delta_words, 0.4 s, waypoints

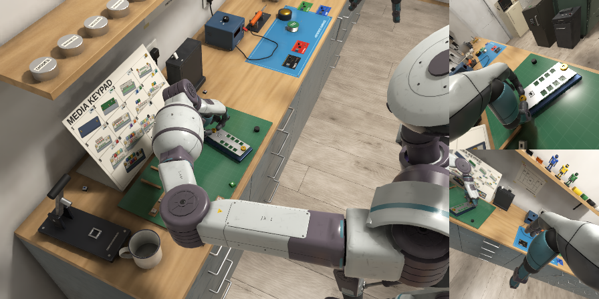R 485 691 1161, 0 100 0, -86 0 51, 119, tips 21 -14 152, 30 130 154, 6 130 155. L -31 1058 972, -1 100 -2, -74 -2 -67, 8, tips 24 -37 133, 27 -76 135, 9 -55 79. Camera 1097, 1 77 64, 100 -1 0

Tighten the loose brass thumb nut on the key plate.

R right 1 tipaway 0t500500500i500500500 L left 1 up 1 near 2 tipaway 1 ccw 34 close 1t500499501i500500500m500500507
